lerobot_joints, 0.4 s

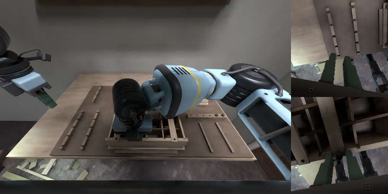R joints 113 7 -87 114 -87 92 -72, 321 36 1004, 0 -1 -100, -1 -100 1, 25. L joints 124 69 -81 118 104 -106 26, 399 344 1108, 0 0 -100, -42 -91 0, 16. Torso joints 451. Base. Head 0 45. Camera 169 0 1368, 71 0 -71, 0 -100 0
{"right_j1.pos": 113.0, "right_j2.pos": 7.2, "right_j3.pos": -87.3, "right_j4.pos": 114.5, "right_j5.pos": -87.3, "right_j6.pos": 92.4, "right_j7.pos": -72.2, "right_grip.pos": 23, "left_j1.pos": 123.7, "left_j2.pos": 69.0, "left_j3.pos": -81.1, "left_j4.pos": 117.6, "left_j5.pos": 103.8, "left_j6.pos": -106.3, "left_j7.pos": 26.1, "left_grip.pos": 14, "t1.pos": 451.2, "forward.pos": 0.0, "left.pos": 0.0, "turn_left.pos": 0.0, "pan.pos": 0.1, "tilt.pos": 44.9}

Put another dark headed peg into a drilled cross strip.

{"right_j1.pos": 115.1, "right_j2.pos": 11.6, "right_j3.pos": -84.1, "right_j4.pos": 116.4, "right_j5.pos": -83.7, "right_j6.pos": 94.7, "right_j7.pos": -74.3, "right_grip.pos": 23, "left_j1.pos": 123.7, "left_j2.pos": 68.9, "left_j3.pos": -81.1, "left_j4.pos": 117.6, "left_j5.pos": 103.8, "left_j6.pos": -106.3, "left_j7.pos": 26.2, "left_grip.pos": 14, "t1.pos": 451.2, "forward.pos": 0.3, "left.pos": 0.0, "turn_left.pos": 0.0, "pan.pos": 0.2, "tilt.pos": 44.8}
